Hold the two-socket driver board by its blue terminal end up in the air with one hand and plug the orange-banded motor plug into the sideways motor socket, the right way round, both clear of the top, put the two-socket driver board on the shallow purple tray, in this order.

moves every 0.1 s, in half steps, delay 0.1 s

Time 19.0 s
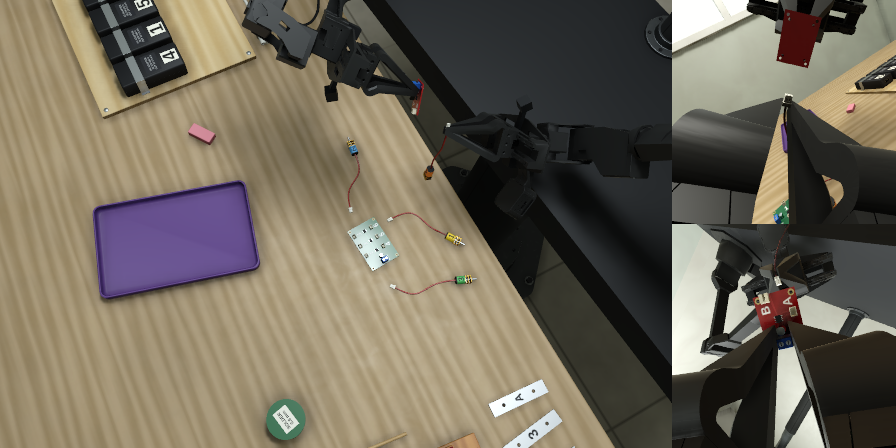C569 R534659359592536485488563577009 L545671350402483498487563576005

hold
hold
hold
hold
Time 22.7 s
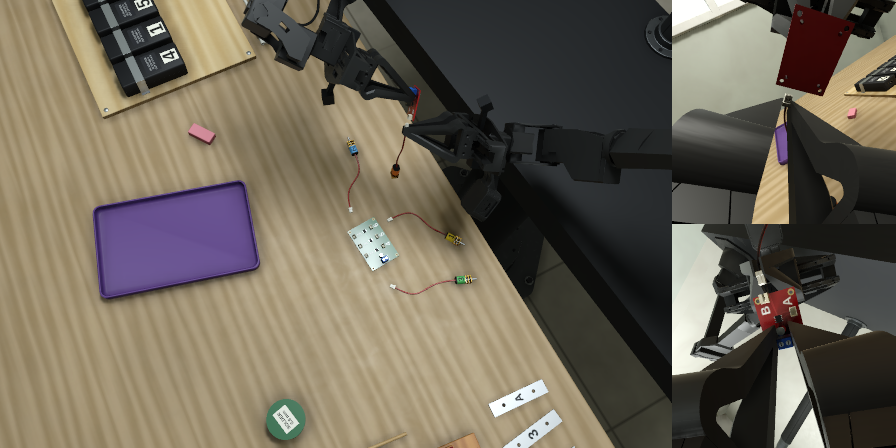C569 R533660358590539483486565575009 L531668348401487501493562578005

R499496496501504502500 L500470503508502507500
R498498494503504500500
L498472501506500505500
R499496496 L498472501506500505500
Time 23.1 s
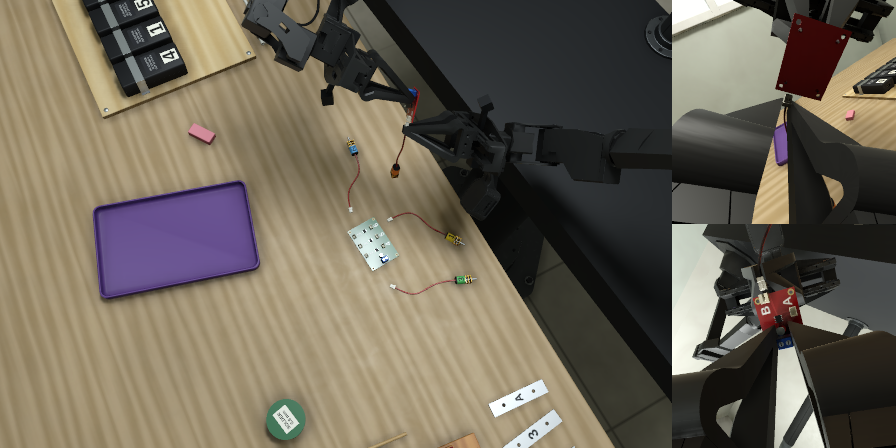C569 R533661357590539482487564576009 L531668349401487502493561579005

R499494496500502500500
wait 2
R499488496497502502500 L504466512503502508500
R499484496495502504500 L507460520503504510500
R498484494 L512458526503506510500
R495484494495504504500 L514458532503508510500
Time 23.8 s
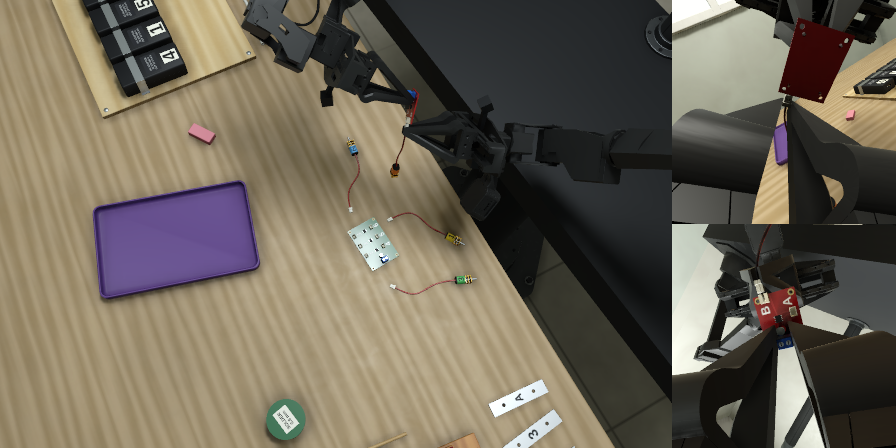C569 R533661357590540482487564576009 L531668348401487501493560580005

L516458538503510510500
L519458541
R494484495495504504500
L519458541
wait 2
R495486494 L520460543502512509500
L521460547
R495492494496504505500 L524456555502514509500
R495496494498504507500 L529450561501516512500
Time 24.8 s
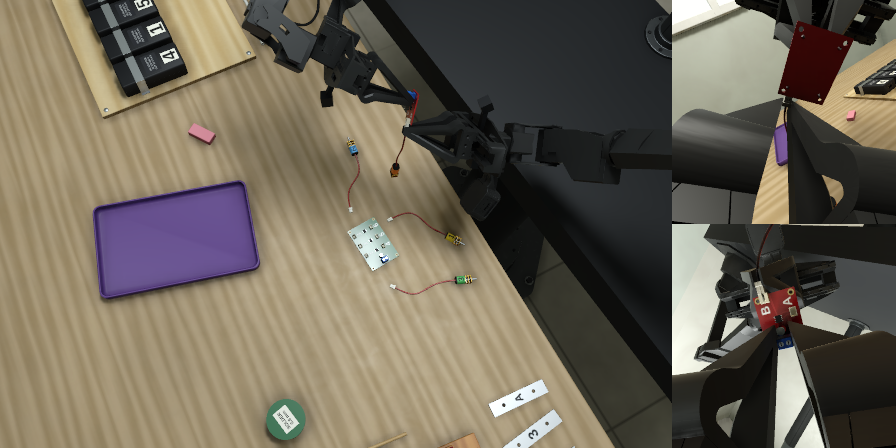C569 R533661357590540481487564576009 L531668348401487501493560579005

R497500492 L532444569503518513500
R500502493499504506500 L535440576504518515500
R500502493 L537438578
hold
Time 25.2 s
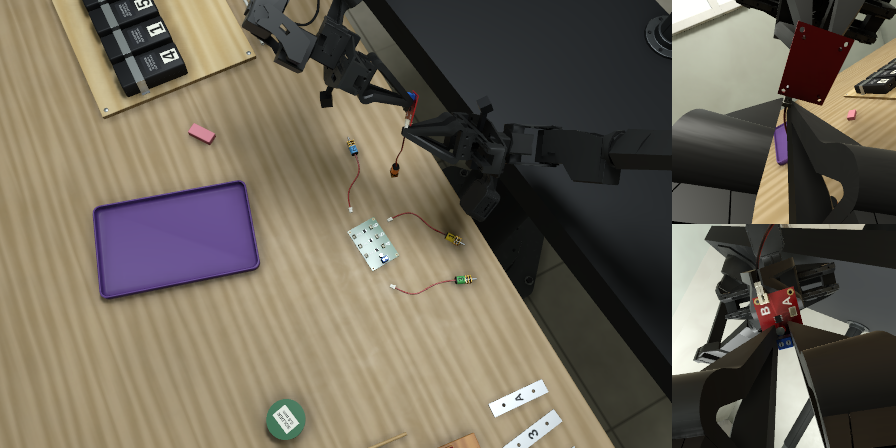C569 R533662357589541481487564576009 L531668348401487501493560579005

L536438580502520516500
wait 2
R496492495497504502500 L524452555503514510500
R494482495494504502500 L514464532502508509500
R492480493 L512468529
R491478494 L513470530502508506500
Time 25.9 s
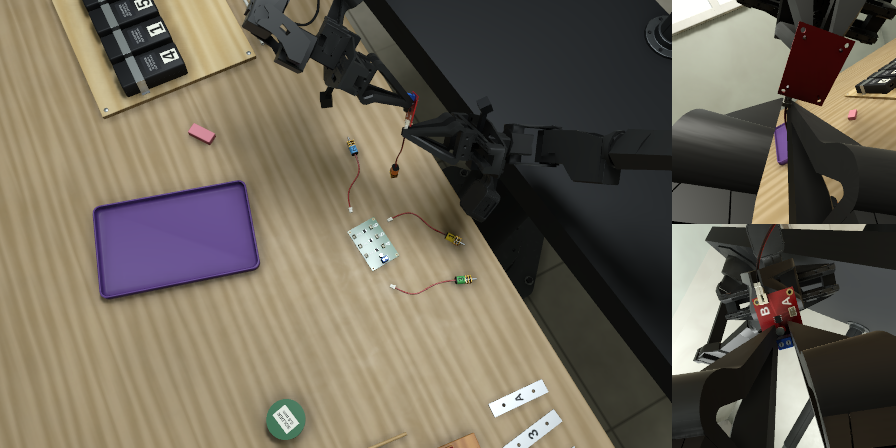C569 R533662357589541481487564575009 L531668348401487501492560579005

R491478494493504500500 L515470533
L516470538502510506500
R490478493
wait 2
R489482496494504502500 L520466543500512507500
R488486497497504502500 L523460550500514510500
R488490497498504504500 L529456561498516511500
R488494497 L533450570498518514500
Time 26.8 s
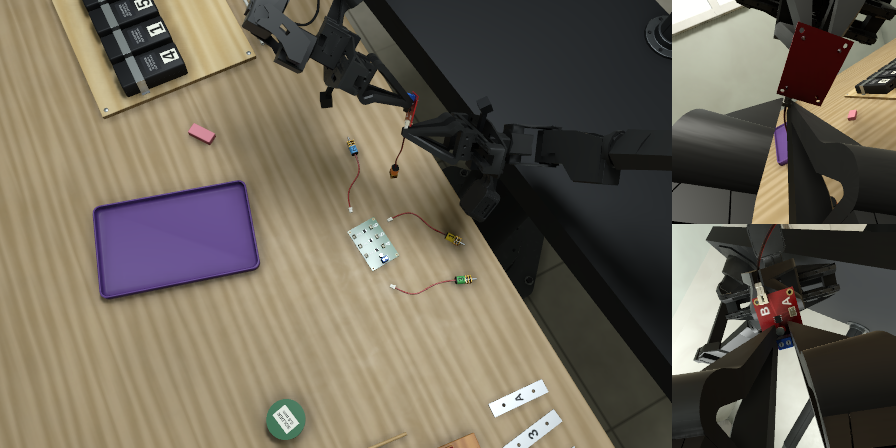C569 R532662356589541480487564575009 L531668348401487501493561579005

R490498497501504504500 L538444579499520516500
R494500495 L540440585
L541438587502522516500
hold
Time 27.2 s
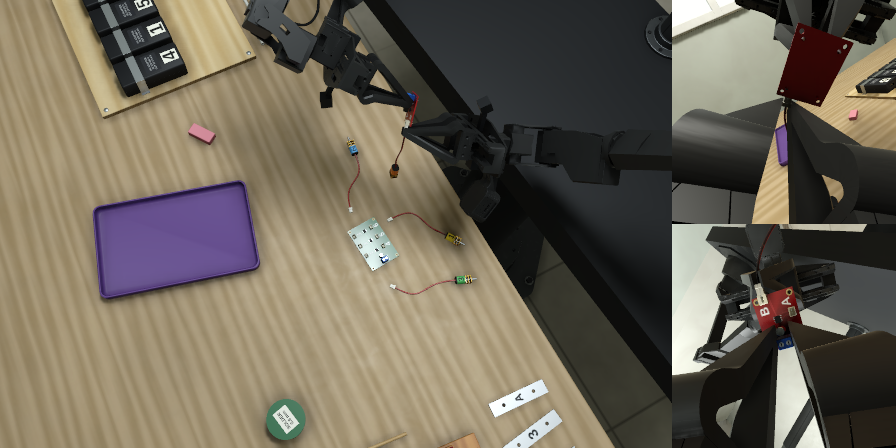C569 R532662357589541481487565575009 L531668348401486501492561579005

hold
R496488501498502501500 L529444564502516516500
R499476506498498497500 L521448544499512516500
R500472513498496494500 L521446544498512517500
R501470514497494492500 L521446547498514517500
R498476511 L521448547499514516500
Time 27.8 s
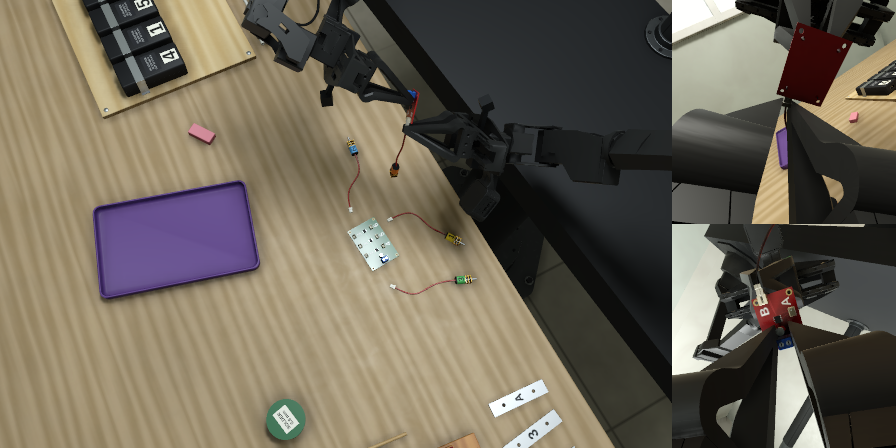C569 R533661357590539482487565575009 L531667349401484502492563578005

R496482505 L524448547
R494488499498502501500 L527446555503514513500
R495494496 L534442565504516515500
R495496494500504503500 L537438572505518516500
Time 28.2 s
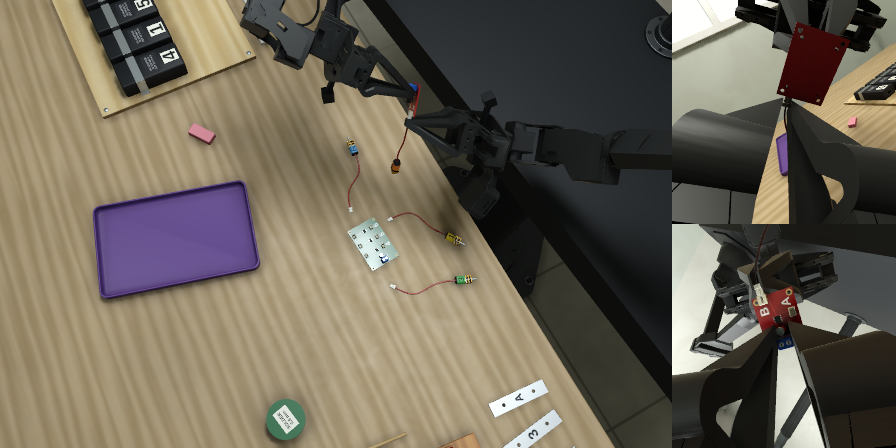C569 R533660359591537484487565575009 L531666350402482504492564577005

R495498494 L542436578505520516500
L544436580
hold
hold
